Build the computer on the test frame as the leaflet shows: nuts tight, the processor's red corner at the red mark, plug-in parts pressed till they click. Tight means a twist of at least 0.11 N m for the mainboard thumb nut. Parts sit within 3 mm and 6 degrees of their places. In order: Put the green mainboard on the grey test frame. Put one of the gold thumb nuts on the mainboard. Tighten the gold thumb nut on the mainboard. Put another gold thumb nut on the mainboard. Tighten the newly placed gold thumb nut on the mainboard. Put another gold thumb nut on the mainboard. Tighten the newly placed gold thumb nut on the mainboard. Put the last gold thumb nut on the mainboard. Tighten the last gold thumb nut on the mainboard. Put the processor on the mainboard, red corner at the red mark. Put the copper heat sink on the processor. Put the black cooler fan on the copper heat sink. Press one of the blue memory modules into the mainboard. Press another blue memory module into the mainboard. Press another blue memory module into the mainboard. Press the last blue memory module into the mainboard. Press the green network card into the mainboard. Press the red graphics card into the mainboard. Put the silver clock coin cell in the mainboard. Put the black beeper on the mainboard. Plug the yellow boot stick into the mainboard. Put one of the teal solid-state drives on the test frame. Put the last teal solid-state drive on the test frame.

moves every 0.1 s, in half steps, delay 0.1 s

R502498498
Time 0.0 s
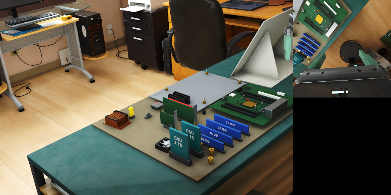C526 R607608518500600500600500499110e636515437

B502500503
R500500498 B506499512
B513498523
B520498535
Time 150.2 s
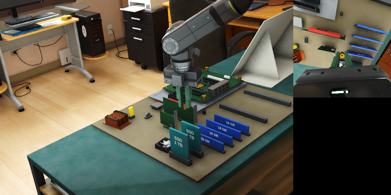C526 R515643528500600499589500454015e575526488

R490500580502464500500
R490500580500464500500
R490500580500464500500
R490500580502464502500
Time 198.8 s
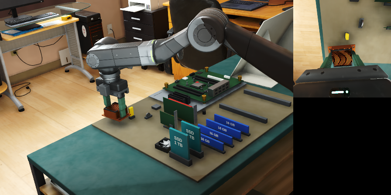C526 R457655550500600500576500435058e535574504

R567476546500504500500
R582488555
R589492558500504500500
R589492558500504500500
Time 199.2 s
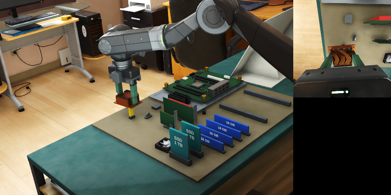C526 R470649559500600500575500433058e543563508

R589492558500504500500
R589492558500504500500
R589492558500504500500
R589494560500504500500
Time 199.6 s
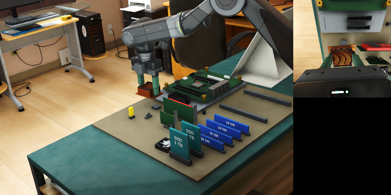C526 R489649572500600500573500431058e553555514

R587494560500504500500
R587494558500504498500
R587492558502504498500
R589492558500504500500
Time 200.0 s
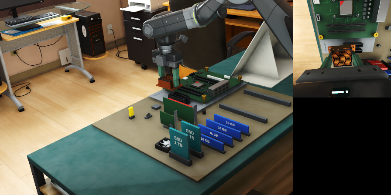C526 R509648586500600500570500429058e562550521

R589492558500504500500
R586496555500504500500
R571508547500504500500
R553522534
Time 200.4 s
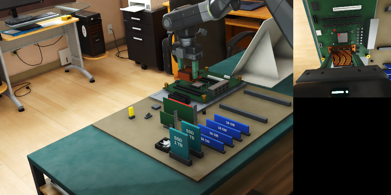C526 R528648599500600500568500427058e572548528

R529528517
R511524506
R502512500
hold
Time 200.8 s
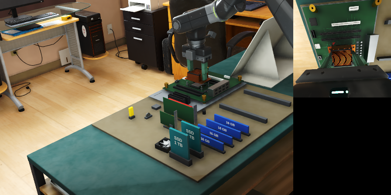C526 R535654604500600500568500426058e574550532

hold
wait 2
R501498496
hold
hold
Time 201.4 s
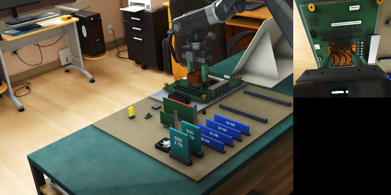C526 R535654604500600500567500426058e574550533

R500496498
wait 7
R500504498
R500512498
R500514498
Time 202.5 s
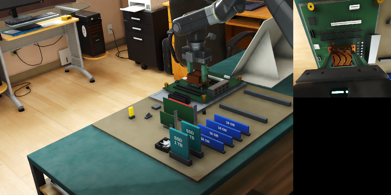C526 R535655604500600500567500426058e573551533

R500510500
R500504498
hold
hold
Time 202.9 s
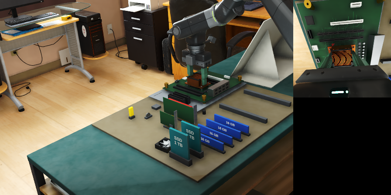C526 R535658604500600500567500426058e573552533

R502506498
R502514498
R502522498
R502528498
R500528498
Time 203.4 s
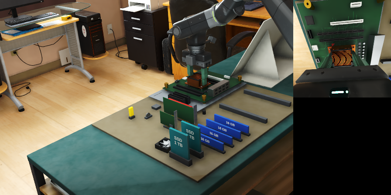C526 R535658604500600500568500426058e572552534

R500528498
hold
hold
R500518498
R500510498
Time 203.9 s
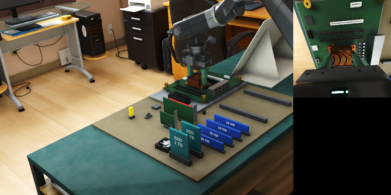C526 R535658604500600500568500426058e572553534

R500500498
R500492498
R500490498500502500500
hold
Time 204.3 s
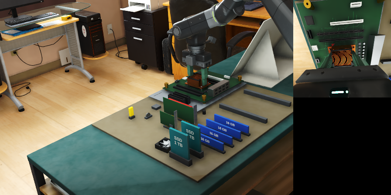C526 R535658604500600500568500426058e573552533

hold
R500492498500502500510
R500492498500502500508
hold
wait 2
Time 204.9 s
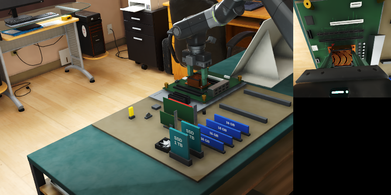C526 R535658604500600500567500426063e573552533

hold
hold
R502500498
hold
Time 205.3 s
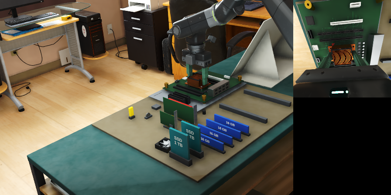C526 R535657604500600500567500426066e573552533

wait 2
R500486498
R500468498
R499446492
R496436485500498500500
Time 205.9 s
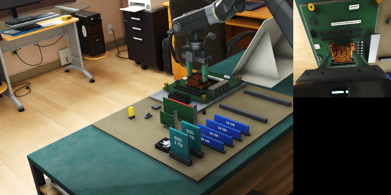C526 R535653604500600500567500426066e573550532

R492448476500490500500
R488472465500482500500
R484488453500476500500
R480496440500470500500
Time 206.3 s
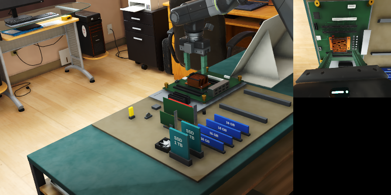C526 R532644598500600500574500432066e575544527

R475498431500466500500
R473498424500464500500
R473498422500462500500
R473498422500462500500
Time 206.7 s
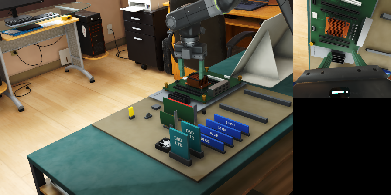C526 R527644582500600500589500454066e574539518

R473498422498464500500
R473498422498464500500
R473500422500464500500
R473498422500464500500
